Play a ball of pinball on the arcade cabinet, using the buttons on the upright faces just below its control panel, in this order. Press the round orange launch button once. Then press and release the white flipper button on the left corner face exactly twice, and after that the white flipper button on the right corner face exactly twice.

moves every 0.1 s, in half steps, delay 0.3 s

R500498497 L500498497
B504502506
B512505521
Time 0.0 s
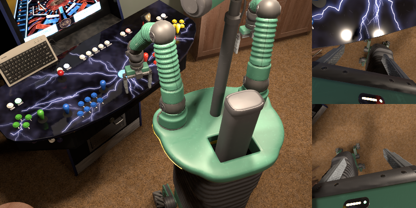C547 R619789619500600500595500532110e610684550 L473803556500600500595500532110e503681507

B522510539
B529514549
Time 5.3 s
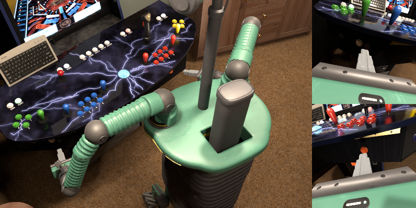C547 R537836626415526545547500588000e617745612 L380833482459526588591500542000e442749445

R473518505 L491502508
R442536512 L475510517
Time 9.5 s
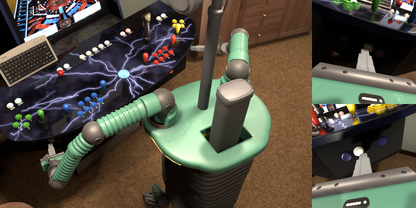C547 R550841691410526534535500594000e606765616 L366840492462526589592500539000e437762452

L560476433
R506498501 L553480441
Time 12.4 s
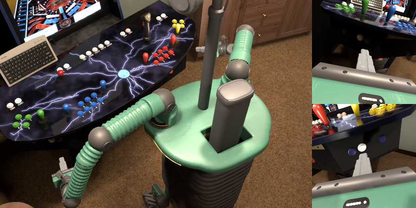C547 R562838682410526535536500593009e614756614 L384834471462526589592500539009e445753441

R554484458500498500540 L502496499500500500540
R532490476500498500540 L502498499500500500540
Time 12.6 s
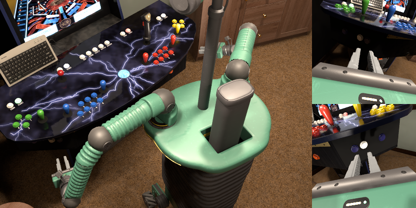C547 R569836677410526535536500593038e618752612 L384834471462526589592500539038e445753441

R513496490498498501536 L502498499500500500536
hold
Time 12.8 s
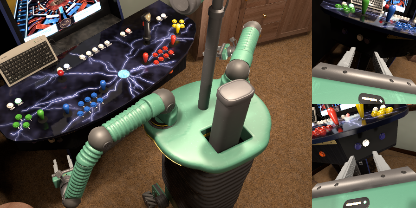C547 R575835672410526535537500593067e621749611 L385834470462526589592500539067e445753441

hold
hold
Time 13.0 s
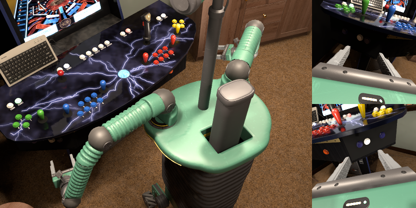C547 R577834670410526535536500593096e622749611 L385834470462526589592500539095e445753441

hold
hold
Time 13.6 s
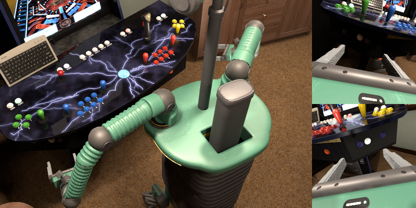C547 R577834670410526534536500593110e622749611 L385834470462526589592500539110e445753441

hold
hold
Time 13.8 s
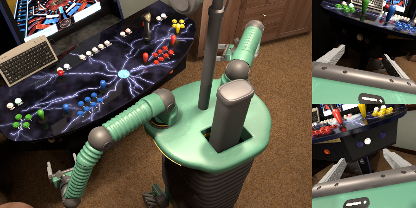C547 R577834670410526534536500593110e622749611 L385834470462526589592500539110e445753441

hold
hold
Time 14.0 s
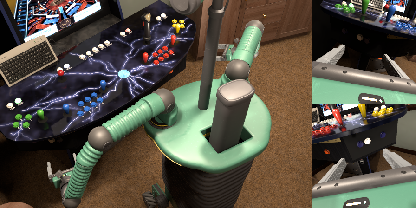C547 R577834670410526534536500593110e622749611 L385834470462526589592500539110e445753441

done
